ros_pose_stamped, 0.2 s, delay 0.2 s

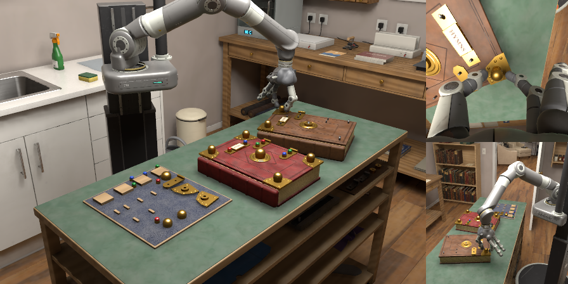R 197 634 965, 0 -1 -100, -95 -31 0, 36, tips 0 -31 176, 30 117 163, 0 29 178, -30 124 157. Base. Camera 1832 -203 1616, -87 27 -42, 30 95 0
pose: {position: {x: 0.1972, y: 0.6339, z: 0.9653}, orientation: {x: 0.811, y: -0.585, z: 0.003, w: 0.003}}
gripper: {position: 0.0365}
thumb: {thumb_x: 0.0000, thumb_y: -0.0313, thumb_z: 0.1762}
index: {index_x: 0.0303, index_y: 0.1173, index_z: 0.1634}
middle: {middle_x: 0.0000, middle_y: 0.0285, middle_z: 0.1785}
ring: {ring_x: -0.0303, ring_y: 0.1240, ring_z: 0.1572}
base: {forward: 0.0000, left: 0.0000, turn_left: 0.000}

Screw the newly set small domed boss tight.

pose: {position: {x: 0.1967, y: 0.6339, z: 0.9652}, orientation: {x: 0.813, y: -0.582, z: 0.003, w: 0.003}}
gripper: {position: 0.0287}
thumb: {thumb_x: 0.0000, thumb_y: -0.0253, thumb_z: 0.1762}
index: {index_x: 0.0303, index_y: 0.1245, index_z: 0.1568}
middle: {middle_x: 0.0000, middle_y: 0.0225, middle_z: 0.1785}
ring: {ring_x: -0.0303, ring_y: 0.1239, ring_z: 0.1573}
